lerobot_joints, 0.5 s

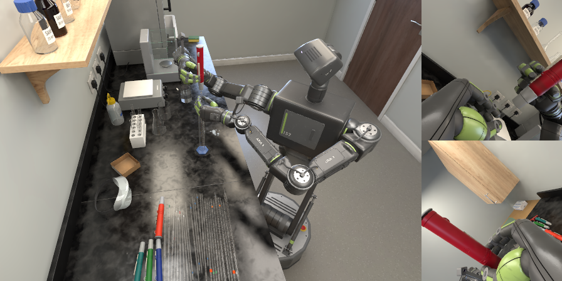R joints 139 118 -86 102 151 -83 50, 225 -419 446, 1 100 -3, 100 -1 1, 22, tips 14 30 124, 22 67 125, 7 67 125, -10 43 56, -22 41 51. L joints 78 -21 -81 91 12 -26 150, 230 -411 340, -54 -84 -1, -84 54 -7, 1, tips 16 -38 124, 21 -54 126, 4 -54 125, -13 -52 122, -28 -51 109. Torso joints 464. Camera 938 150 989, -57 -42 -71, -59 81 0
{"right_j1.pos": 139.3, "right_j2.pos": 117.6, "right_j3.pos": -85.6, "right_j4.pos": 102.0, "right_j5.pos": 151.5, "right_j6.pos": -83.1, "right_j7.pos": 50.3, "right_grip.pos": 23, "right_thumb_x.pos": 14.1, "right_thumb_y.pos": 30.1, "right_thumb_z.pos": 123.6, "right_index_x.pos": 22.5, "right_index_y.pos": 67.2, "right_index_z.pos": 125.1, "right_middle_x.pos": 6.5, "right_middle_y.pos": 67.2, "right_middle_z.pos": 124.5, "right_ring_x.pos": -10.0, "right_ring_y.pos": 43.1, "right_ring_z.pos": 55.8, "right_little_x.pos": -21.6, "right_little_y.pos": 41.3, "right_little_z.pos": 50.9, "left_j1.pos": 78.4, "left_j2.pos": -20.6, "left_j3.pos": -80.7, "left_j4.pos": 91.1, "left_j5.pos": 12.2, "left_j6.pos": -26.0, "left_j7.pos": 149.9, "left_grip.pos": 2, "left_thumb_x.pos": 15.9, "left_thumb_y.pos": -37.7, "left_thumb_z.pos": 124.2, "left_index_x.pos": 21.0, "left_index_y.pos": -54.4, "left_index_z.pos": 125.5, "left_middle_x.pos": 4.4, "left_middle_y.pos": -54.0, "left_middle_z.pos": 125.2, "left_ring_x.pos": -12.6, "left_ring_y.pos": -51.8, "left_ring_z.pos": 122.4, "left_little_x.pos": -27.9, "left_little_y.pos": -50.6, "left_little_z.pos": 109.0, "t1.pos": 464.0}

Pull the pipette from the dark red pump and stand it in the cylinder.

{"right_j1.pos": 138.6, "right_j2.pos": 113.7, "right_j3.pos": -81.8, "right_j4.pos": 99.5, "right_j5.pos": 151.6, "right_j6.pos": -83.1, "right_j7.pos": 53.7, "right_grip.pos": 7, "right_thumb_x.pos": 17.8, "right_thumb_y.pos": 53.8, "right_thumb_z.pos": 115.6, "right_index_x.pos": 21.3, "right_index_y.pos": 54.4, "right_index_z.pos": 121.1, "right_middle_x.pos": 6.3, "right_middle_y.pos": 56.2, "right_middle_z.pos": 120.6, "right_ring_x.pos": -10.1, "right_ring_y.pos": 43.3, "right_ring_z.pos": 55.6, "right_little_x.pos": -21.2, "right_little_y.pos": 41.3, "right_little_z.pos": 50.9, "left_j1.pos": 78.3, "left_j2.pos": -20.5, "left_j3.pos": -80.9, "left_j4.pos": 91.1, "left_j5.pos": 12.2, "left_j6.pos": -26.1, "left_j7.pos": 149.9, "left_grip.pos": 0, "left_thumb_x.pos": 17.4, "left_thumb_y.pos": -58.8, "left_thumb_z.pos": 115.6, "left_index_x.pos": 20.1, "left_index_y.pos": -42.6, "left_index_z.pos": 120.7, "left_middle_x.pos": 4.6, "left_middle_y.pos": -49.2, "left_middle_z.pos": 123.1, "left_ring_x.pos": -12.1, "left_ring_y.pos": -46.2, "left_ring_z.pos": 119.9, "left_little_x.pos": -27.8, "left_little_y.pos": -50.6, "left_little_z.pos": 109.0, "t1.pos": 464.0}
